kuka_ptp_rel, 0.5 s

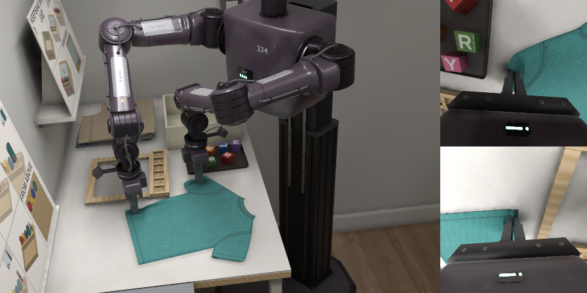R joints 98 28 -128 92 -56 5 0, 492 -164 15, 0 0 -100, -46 -89 0, 4. L joints 87 -15 -111 96 -70 -6 -7, 269 -125 25, 0 0 -100, 46 89 0, 4. Torso joints 733. Base. Camera 1280 1072 1096, -58 -63 -52, -71 70 -5

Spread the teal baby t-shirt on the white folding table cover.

R: PTP_REL {A1 0.50, A2 -3.30, A3 0.37, A4 -1.89, A5 -3.18, A6 1.25, A7 1.35}
R: GRIP(0.0)
L: PTP_REL {A1 2.49, A2 6.13, A3 2.81, A4 5.81, A5 -0.35, A6 1.18, A7 -0.69}
L: GRIP(0.0)
